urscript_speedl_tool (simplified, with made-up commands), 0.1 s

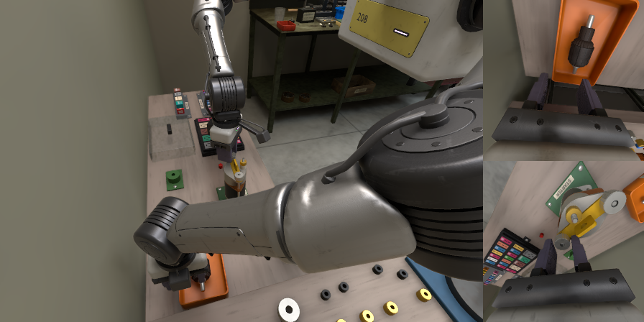R -28 424 478, 0 100 0, -31 0 -95, 28. L -100 489 183, 0 100 0, 97 0 23, 50. Base. Camera 591, 2 69 73, 100 -3 0

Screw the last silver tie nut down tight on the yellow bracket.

right: speedl(in_tool([-0.001, -0.002, -0.003, -0.01, 0.01, -0.16]), a=5)
right: rq_move(255)
left: speedl(in_tool([0.000, 0.000, 0.000, 0.00, 0.00, 0.00]), a=5)
left: rq_move(118)
set_base([0.000, 0.000, 0.00])
